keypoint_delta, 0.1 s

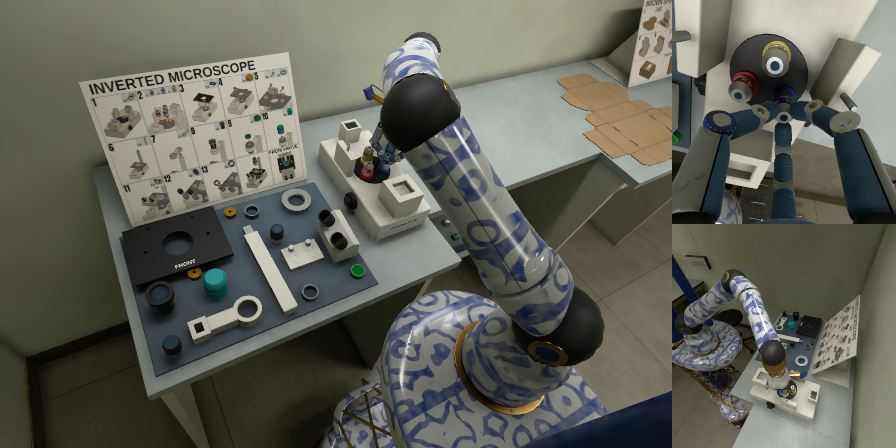R 211 628 721, 0 100 0, 95 0 33, 14, tips 0 -15 147, 13 8 147, -13 7 147. Base. Camera 754, 11 78 62, 99 -14 0

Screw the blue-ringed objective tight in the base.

R501504500512500513489500485t500502500i497500499m501497499 B500500500
